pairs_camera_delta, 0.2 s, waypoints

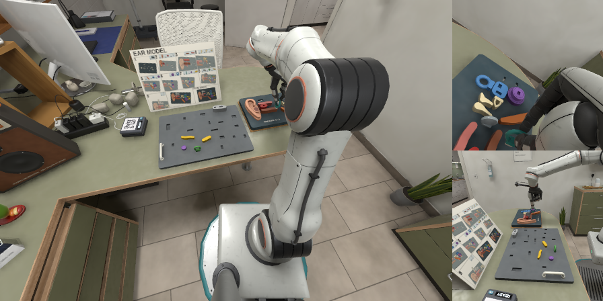R 262 -258 744, 5 56 82, 99 -16 5, 0, tips 21 55 176, 23 79 178, 9 64 89, -14 61 80, -31 59 72. Camera 602, 0 -56 -83

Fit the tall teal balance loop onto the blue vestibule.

position x=+37 y=-28 z=+19 rotation rx=+0.9 ry=+0.7 rz=+0.1 thumb thumb_x=+1 thumb_y=+9 thumb_z=-3 index index_x=+1 index_y=-8 index_z=-3 middle middle_x=+0 middle_y=+0 middle_z=+0 ring ring_x=+0 ring_y=+0 ring_z=+0 little little_x=+1 little_y=+0 little_z=+1
